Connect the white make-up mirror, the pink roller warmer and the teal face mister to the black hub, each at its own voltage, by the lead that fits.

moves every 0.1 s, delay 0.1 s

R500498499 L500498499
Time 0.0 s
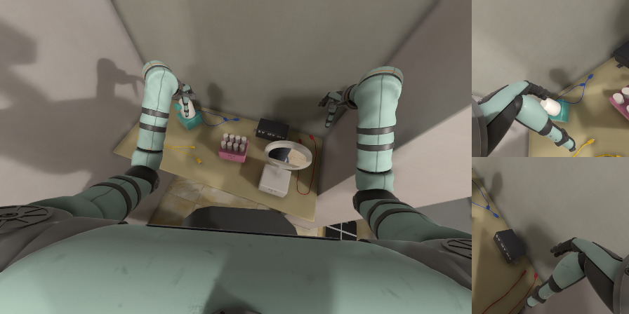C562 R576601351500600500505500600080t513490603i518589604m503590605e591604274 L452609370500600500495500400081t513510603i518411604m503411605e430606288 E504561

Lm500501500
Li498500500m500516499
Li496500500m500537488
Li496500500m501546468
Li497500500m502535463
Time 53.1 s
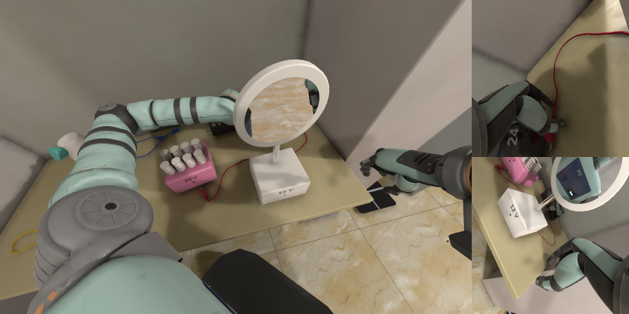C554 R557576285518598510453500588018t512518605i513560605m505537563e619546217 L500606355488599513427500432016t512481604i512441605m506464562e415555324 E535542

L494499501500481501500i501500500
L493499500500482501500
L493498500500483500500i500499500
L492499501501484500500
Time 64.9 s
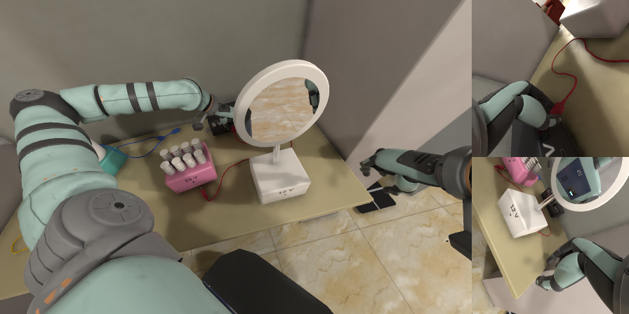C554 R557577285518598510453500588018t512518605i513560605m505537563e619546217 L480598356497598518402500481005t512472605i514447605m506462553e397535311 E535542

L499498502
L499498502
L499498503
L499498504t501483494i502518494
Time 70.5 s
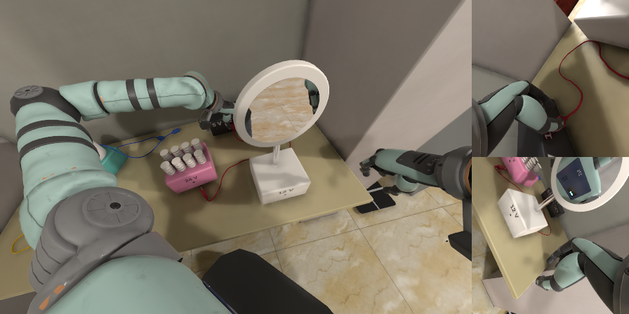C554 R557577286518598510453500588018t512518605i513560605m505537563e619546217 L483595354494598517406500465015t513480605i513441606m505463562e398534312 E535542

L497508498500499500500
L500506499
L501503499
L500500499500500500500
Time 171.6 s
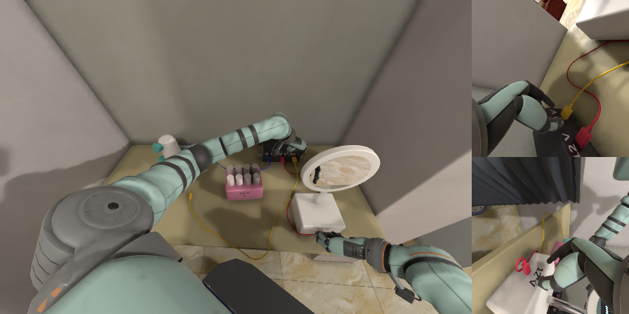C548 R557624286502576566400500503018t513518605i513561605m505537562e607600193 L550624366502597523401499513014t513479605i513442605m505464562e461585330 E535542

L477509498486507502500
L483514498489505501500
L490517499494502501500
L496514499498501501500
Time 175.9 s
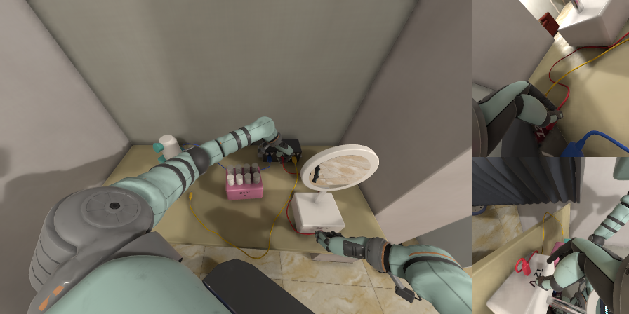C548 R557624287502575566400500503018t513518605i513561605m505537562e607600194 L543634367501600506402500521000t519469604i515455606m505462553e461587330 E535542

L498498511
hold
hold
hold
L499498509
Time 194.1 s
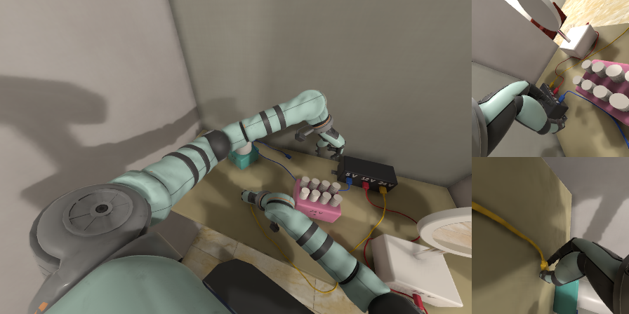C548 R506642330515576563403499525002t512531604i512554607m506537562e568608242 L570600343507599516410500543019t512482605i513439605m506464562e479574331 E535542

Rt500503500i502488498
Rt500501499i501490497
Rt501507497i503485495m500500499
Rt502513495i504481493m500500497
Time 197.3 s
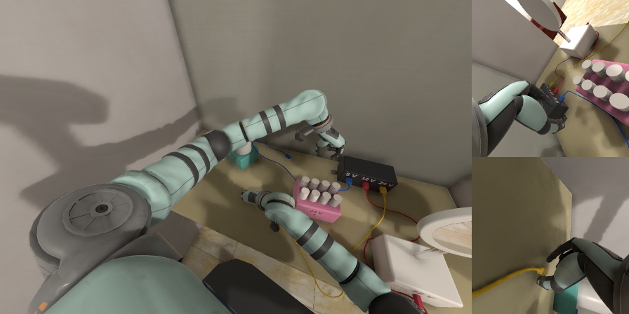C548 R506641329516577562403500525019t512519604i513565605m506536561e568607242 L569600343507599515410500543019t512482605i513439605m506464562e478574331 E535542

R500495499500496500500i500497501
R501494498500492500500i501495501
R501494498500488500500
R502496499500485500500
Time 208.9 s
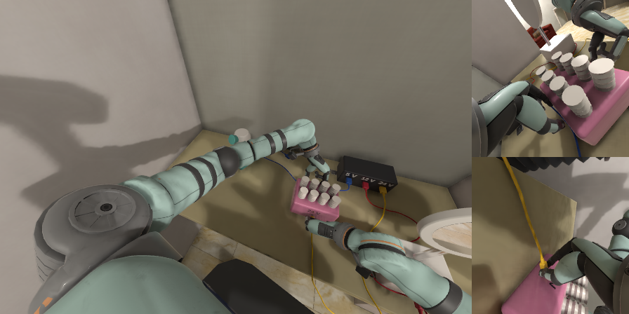C548 R555635301520573565403506524000t515531604i513548606m506538553e611592210 L564628334491599485414500551019t512482605i512438605m506464562e484583323 E535542

Li504504500
Rt500531483
hold
R502498504 Li504505500
R502498505 L496501491
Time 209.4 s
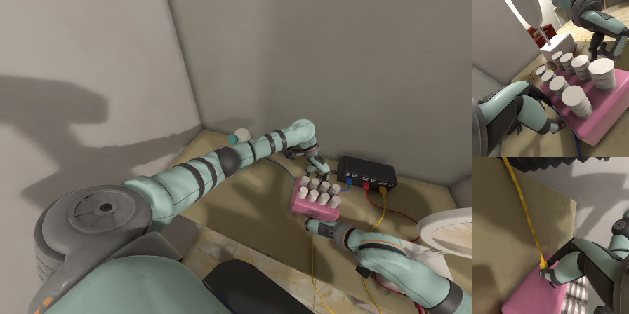C548 R555635301520573565403506524000t515531604i513548606m506538553e611592210 L564628334491599485414500551019t512482605i512438605m506464562e484583323 E535542

R502498506 Li505505500
R503498506t503532482 Li505506500
R503498506
L496501490
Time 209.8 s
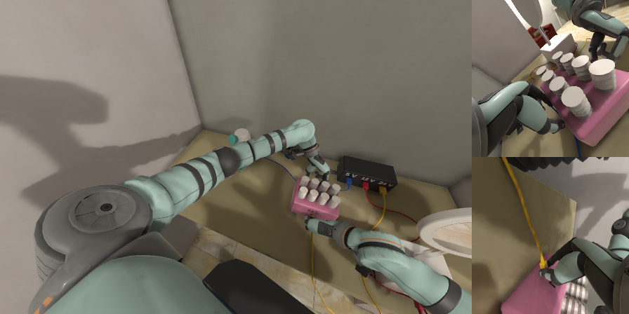C548 R555635302520574565403506524000t516531604i513548606m506538553e611592211 L564628334492599485414500550019t512482605i512438605m506464562e483583323 E535542

hold
Li505506500
Li506507500
hold
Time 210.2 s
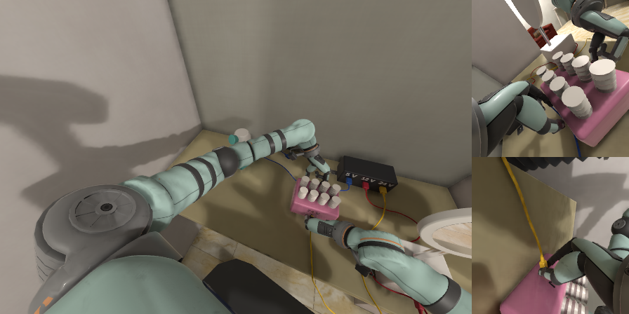C548 R555634302520574565403506524000t517532604i513548606m506538553e611592211 L565628334492599485413500550019t512482605i512439605m506464562e483583323 E535542

R504498505 L495502490500501501500
R504498506 L495502490500499501500
L495503490499499500500
R504499504 L495502489499498500500
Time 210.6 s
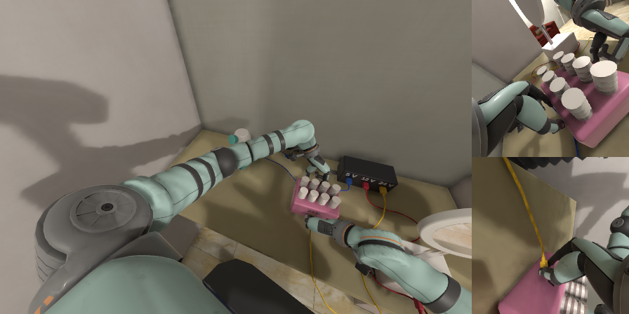C548 R555634302520574565403506524000t517532604i513548606m506538553e611591211 L564628334493599485411500546019t512482605i512439605m506464562e481585323 E535542

L495502489500498501500
R504499505 L495502489500499501500t501500500
Li507508500
R505499506 L496503489499502501500i507508499
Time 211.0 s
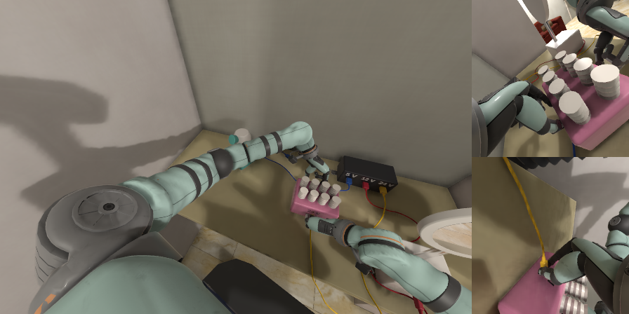C548 R555634302520574565403506524000t518532604i513548606m506538553e611591211 L564628333494599485408500540019t511482605i512438606m506464562e479586324 E535542

hold
Lt503500500i507509499
hold
Lt504500500
Li507510499
R505499505501500499500 Lt505500500
R506499506501499499500
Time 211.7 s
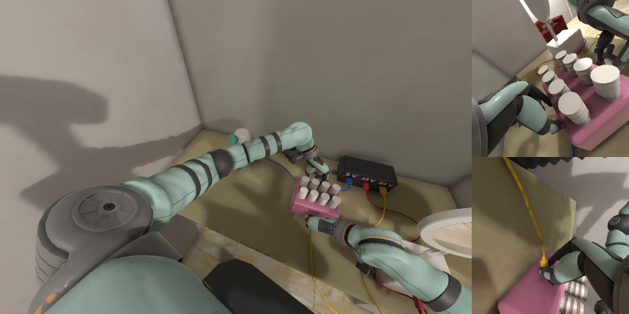C548 R555634303519574565403506523000t518532604i513548606m506538553e611590212 L564628333494599485408500539019t511482604i512438605m506464562e479586324 E535542

R507499506
R507499506501499499500 L496502488t506501500i508511499
hold
hold
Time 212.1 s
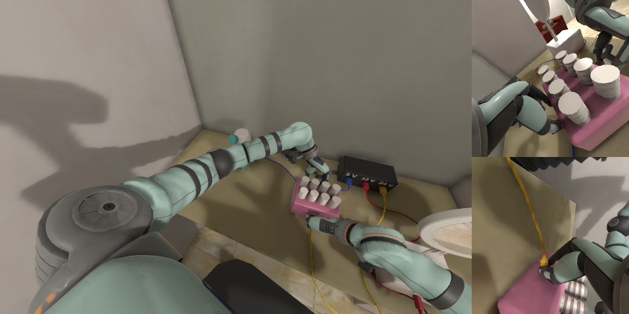C548 R556634303518574565402505520000t519533603i513549606m506538553e612589212 L564628333494599485408500539019t511482604i512438605m506464562e479586324 E535542

R503500504502503498500 L497502490i508512498
R501499502502504498500 L497501492t506500500
R500499501501503499500 L497501494
R499499500501503500500 L497501495t503499500i504508499
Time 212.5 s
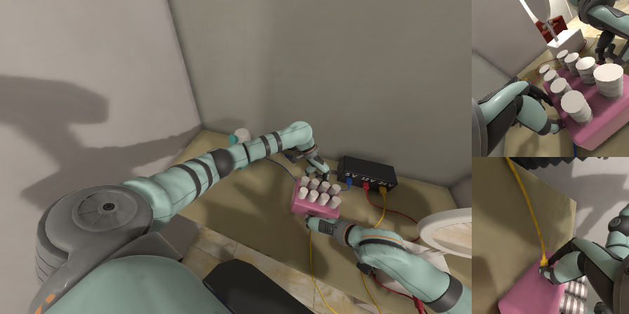C548 R555634302520573565403506523000t518533603i513549606m506538553e611591211 L564628334493599485408500539019t514483604i515439605m506464562e479585324 E535542

R498499499501503500500 L497500496t500493499i500509498m500500499
R497498498500503499500 L497499496t499485497i499514496m500500497
L497498496t500481495i501519494
Rt502531482i508465479 Lt501487497i502515497m500500497
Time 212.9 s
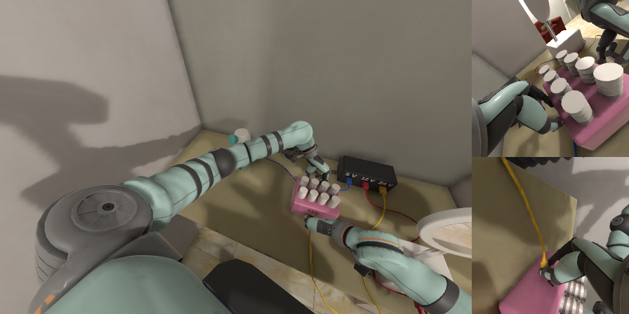C548 R555634302523573564404507526000t516532604i513549606m506538553e610593211 L564628334493598484409500541005t513472602i513445604m506464560e480585324 E535542

Lt501498500i501506499m500500497
Lt500505502i500501500
Rt501524488i505473486 L497498499t500508502i500498500m500500497
Rt500509497i501490497 L499498500t500508502i500497501
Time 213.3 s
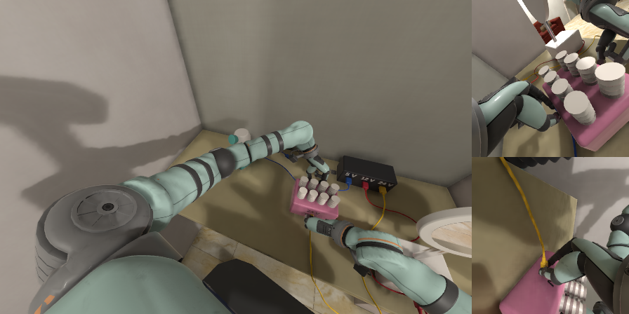C548 R555634302523573564404506526000t516532604i513549606m506538553e610593211 L564628334492598484409499541003t513470602i513446604m506464557e481585324 E535542

R499499499500500500500t500499500i500501500 L501498501t500507501i500497501
Rt500499500i500501500 L501499501t499507501i499495501m500500505
Rt500499500i500502500 Lt499506501i499495501m500501506
R499496499t500498499i500502499 L499498500500499500500m500500505
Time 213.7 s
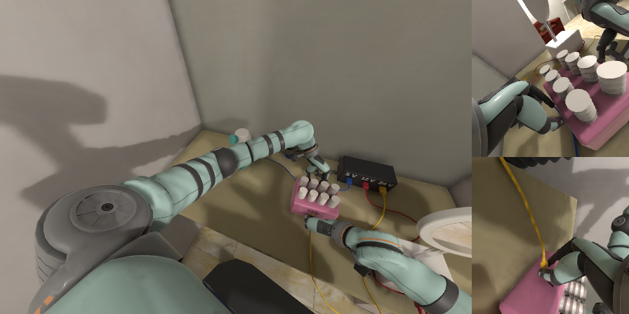C548 R555634302523573564404506526002t516530604i513552606m506538553e610593211 L565628335492598484409500542016t513480604i512440605m506464560e482584324 E535542

R498492498t499495500i499505499m500500501 Li500499500
R496485495499501502500t498489500i500510499m500501503
R495480494498503504500t498490501i500508500m500500504 Lm499499501
R494481495498504505500t497493500m500499507
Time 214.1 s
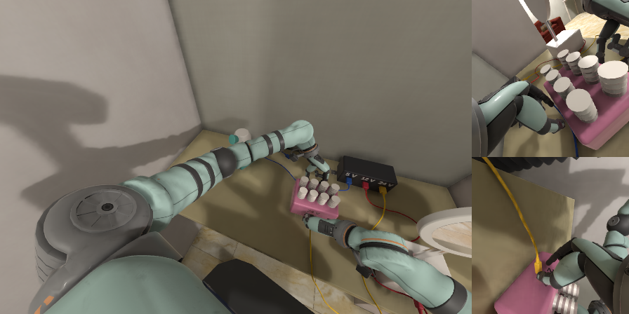C548 R554630301522574563404505528013t515523604i513559605m506538555e611592211 L565628335492598484409499541018t512482605i512439605m506464561e482584324 E535542

R494486496499503505500t498497500i500501500 Lm500500501
R497492498499502503500m500499504
Rm500500502
hold
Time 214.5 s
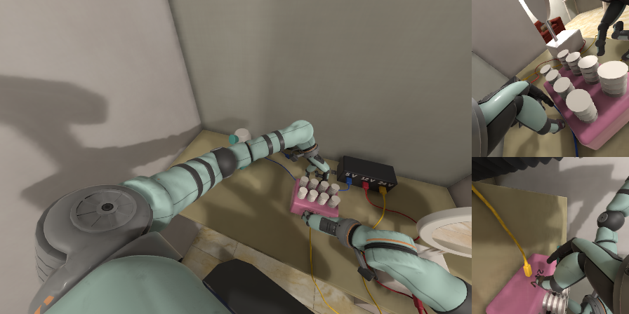C548 R553625300520577561405500532018t513518604i513561605m506537561e612591211 L565628335492598484409499541019t512482605i513439605m505464562e482584324 E535542

R499499499
R499497499t500497500i500503500 Lt500499500i500501500
R497491497500501500500t500491500i500508500 L500497502
R495482495499503501500t500486500i500513500 L501496506
R493469492498505503500t500483500i500516500 L502494511
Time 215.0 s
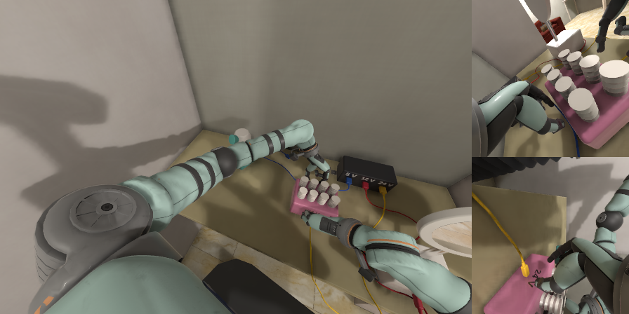C548 R552621299521577560406500534030t513510604i513569606m506537562e612590211 L566627337492598484409500541017t513482605i513440605m505464563e483583324 E535542

R491458490497507504500t500483500i500515500e504490510 L502492515
R490451489496509504500t500486499i500513499 L500490519503497500500
R490449489496510505500 L498491522505493500500
R491449492495511506500 L494494520506490500500
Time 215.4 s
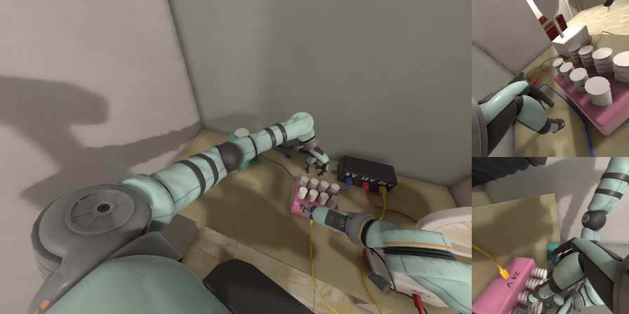C548 R548601294523582553411495546057t513492604i513586605m506537562e614583218 L566624345493599487407498536017t513481605i513440605m505464563e485579325 E535542

R494450498494513507500 L490496517507488500500
R498455503493514508500 L489497516507488500500
R501461507493515508500 L489497516507488500500
R503465509493516508500 L490497515508487500500
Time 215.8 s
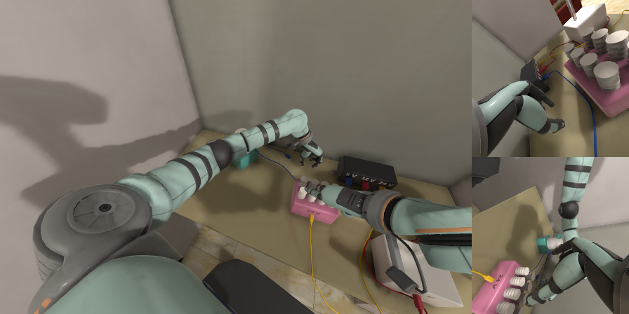C548 R547584294523588541422492562058t513491604i513587604m506537562e616570227 L563623352494600495402495521017t513481605i513440605m505464563e480580327 E535542

R503466510493515508500 L490497515508487500500
R504467510494515508500 L490497515507488500500
R504468510494515508500e497472511 L490497515507488500500
R504468511494515508500 L491498515507488500500
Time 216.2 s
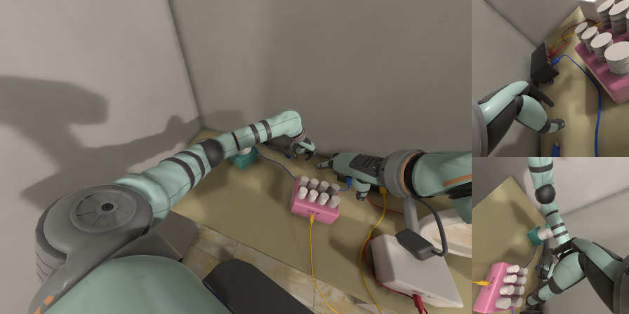C548 R549568299519595524442491581058t513491604i513587604m506537562e616551236 L558623361493600506400493498017t513481605i513440605m505464563e471580330 E535542

R504468511494515508500 L492499516507488500500
R505468511493515508500 L493501516507488501500
R506469512493515508500 L495504516507487501500
R507472515494515508500 L496505516508487500500
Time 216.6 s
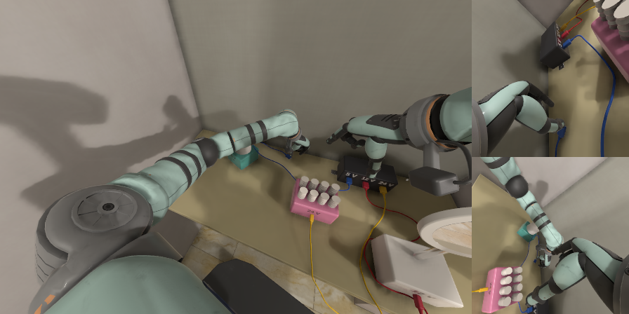C548 R551554304511599510464495593058t513491604i513587604m506537562e613536239 L555624369490598515403494478017t513481605i513440605m505464563e469581331 E535542

R509476520494515508500 L496505516508488500500
R512482527494515508500 L496504516507488500500
R514487535494515507500e485494518 L496504516507488501500
R517493542494515507500e482499522 L497504514507489501500
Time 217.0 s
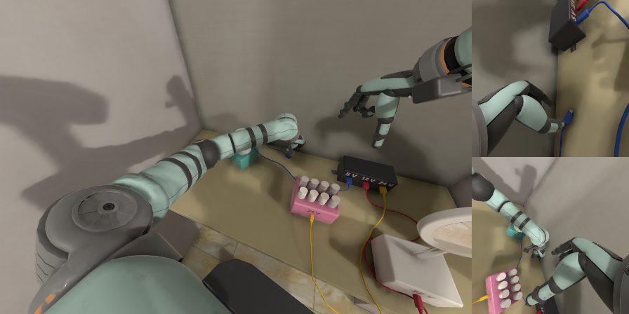C548 R556546316499600498486502599058t513491604i513587604m506537562e608530244 L553627377486596523409496460017t513481605i513440605m505464563e470582330 E535542

R519497547494515507500e478501525 L497503511506491500500
R519499547495515507500 L497503509505493500500
R518499543496514506500 L498501506504495500500
R513499531497510504500 L499499503502497500500
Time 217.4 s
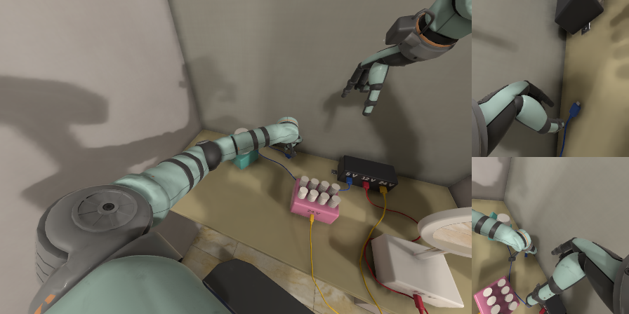C548 R564545336486598489508512599058t513491604i513587604m506537562e596528255 L552628381483594529414500449017t513481605i513440605m505464563e471582329 E535542

R508500519499506502500 L499499501501498500500
R504500508500503501500
R502500501
hold
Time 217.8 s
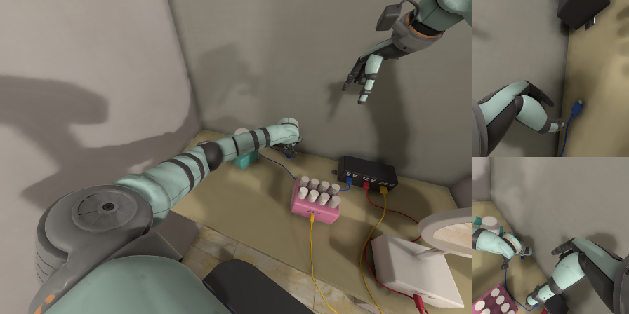C548 R566545342483598488513514598058t513491604i513587604m506537562e591527258 L552629382482594529415500448017t513481605i513440605m505464563e472582329 E535542

hold
hold
hold
L500504498500498500500
L502511496501497500500e508501496
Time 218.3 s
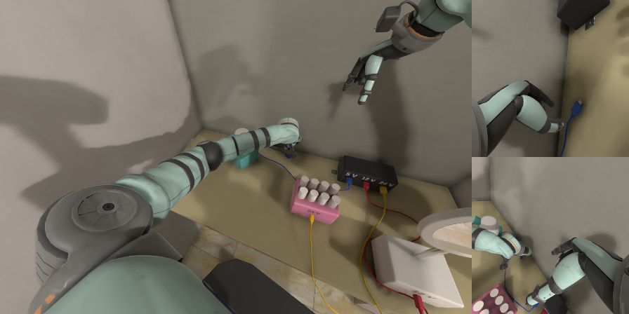C548 R566546342483598488513514598058t513491604i513587604m506537562e592527258 L552629382482594529415500448017t513481605i513440605m505464563e472582329 E535542

L503518494501497500500
L503522495500496500500
L501520496
L500513497
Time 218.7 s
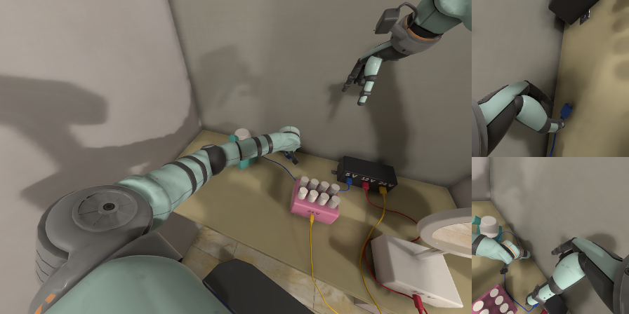C548 R566546342483598488513514598058t513491604i513587604m506537562e592528258 L553639381480594528418500443017t513481605i513440605m505464563e476586326 E535542

L499507499
R499498498 L500503499
hold
Lt501499500
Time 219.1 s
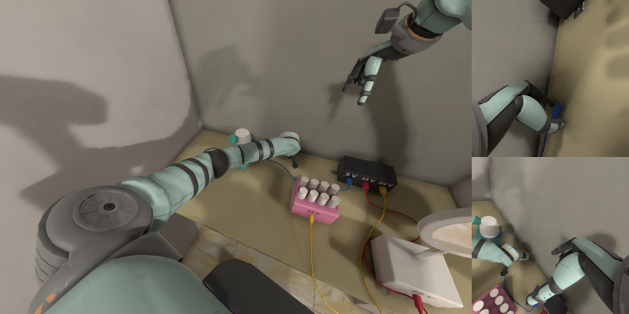C548 R566546342483598488513514598058t513491604i513587604m506537562e592528259 L554642381480594528418500443017t512482605i512440605m505464563e477586325 E535542

hold
hold
Lt501496500i500503500
L500501498t501491500i501509500
Lt501495500i501505500
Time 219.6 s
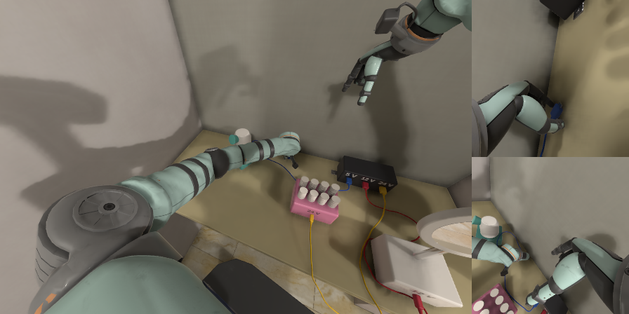C548 R566546342483598488513514598058t513491604i513587604m506537562e592528259 L554642381480594529418500443015t511480605i512441606m506464563e477586325 E535542

L499501498t502491498i502510498m500500498
Lt502485496i503516495m500500497
Lt502484495i502516495
Lt502488496i502513496m500500497
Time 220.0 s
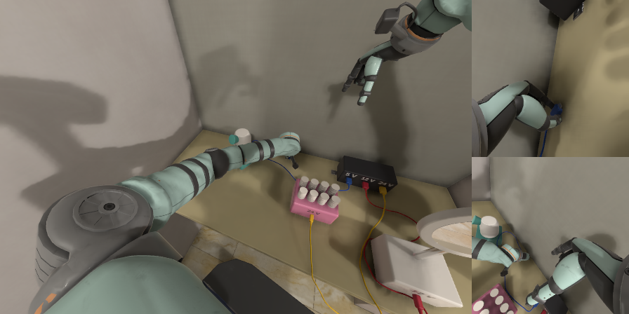C548 R566546342483598488513514598058t513491604i513587604m506537562e592528259 L554642381481594529418501443005t512472604i513447605m506464560e477586325 E535542

hold
Lm500500497
hold
hold
L499493498t502481492i504522491m500500497
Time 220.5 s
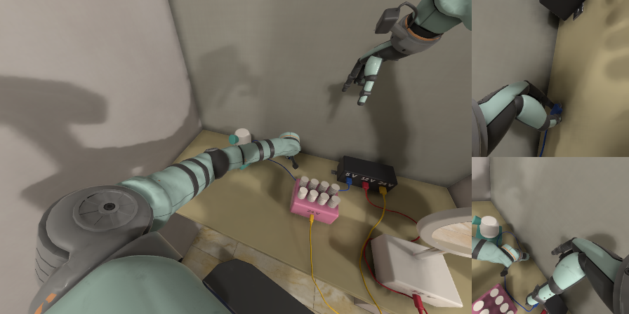C548 R566546342483598488513514598058t513491604i513587604m506537562e592528259 L554642381481594529418501443004t513472603i513447605m506464557e477586325 E535542

L500484496t504471486i506530484
L501473493501500500500t503473487i505528486
L500465490501499500500t502480492i504520491m500499498
L500465484500498500500t501485495i502515495
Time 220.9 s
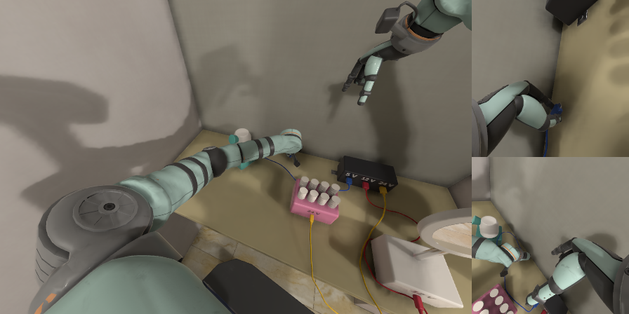C548 R566546342483598488513514598058t513491604i513587604m506537562e592528258 L554634378481594529418501443004t512472603i514449605m506463554e473585327 E535542

L500467478499497499500t502482493i503518493
L499470474498496499500t503478491i504522490e496497503
L499472473498496499500t504475489i505525488
L499472473499496499500t504473487i506528485
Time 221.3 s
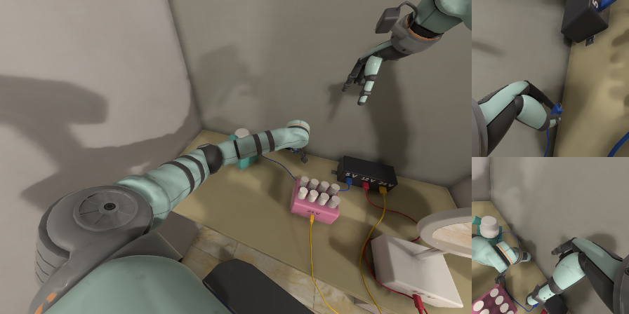C548 R566546342483598488513514598058t513491604i513587604m506537562e592528258 L554620369481594527421501439004t512472603i514448605m506463553e471584328 E535542

L498472473499495499500t505470485i506530483
L496474471498494499500i506530483
L493480470497493498500
L486492470497491497500t504470484
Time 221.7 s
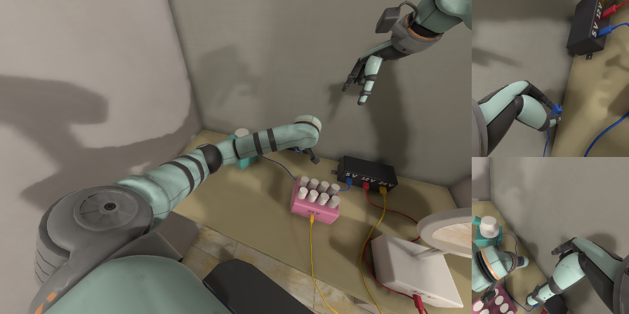C548 R566546342483598488513514598058t513491604i513587604m506537562e592528258 L553609357482595523426502433004t512472604i513449605m506463553e471586327 E535542

L479502471496488497500
L475508471495487497500e489520490
L475509472495487496500
L475509473496487496500
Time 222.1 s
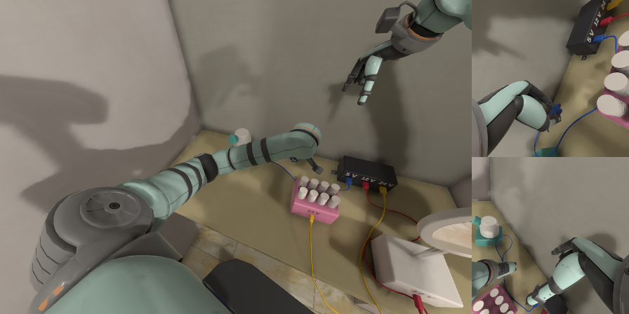C548 R566546342483598488513514598058t513491604i513587604m506537562e592528258 L544610344484598515439502421004t512471603i513448605m506463553e466595323 E535542

L477509474496487497500
L482507479497490498500
L488505485498493499500
L494502492t506473487i505528486
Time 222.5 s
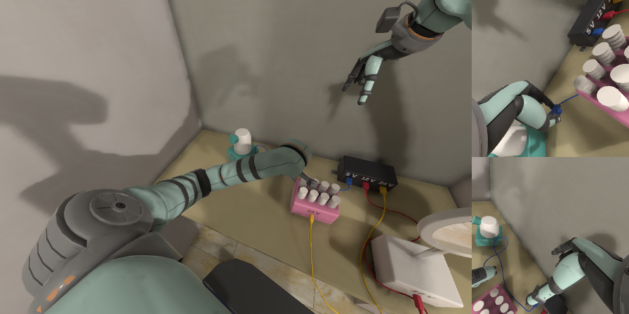C548 R566546342483598488513514598058t513491604i513587604m506537562e592528259 L535614335487599508452501412003t511471603i514448605m506463553e462604315 E535542

L498500497t505480492i503521491m500499499
Lt504487496i502514495
Lt503488496
hold
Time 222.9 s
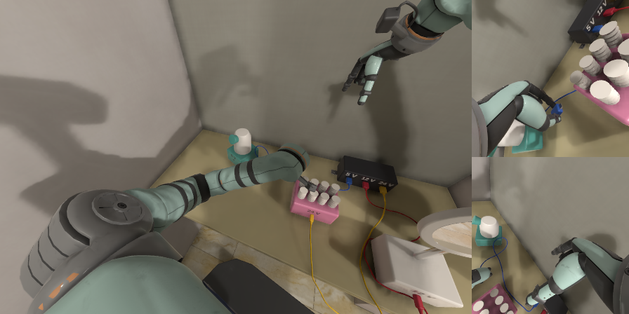C548 R566546342483598488513514598058t513491604i513587604m506537562e592528259 L534615333487599507454500411005t512472604i515448605m506462552e462604315 E535542

Lt504486495i501514495m500500501
L500498498
hold
hold
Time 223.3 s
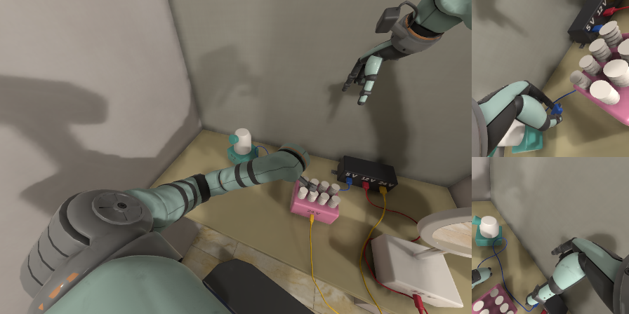C548 R566546342483598488513514598058t513491604i513587604m506537562e592528259 L534614333487599507454500411005t514473604i513448605m506462552e463604315 E535542

L500499499t501487495
B500499501
B502495511
L500498498 B505489528
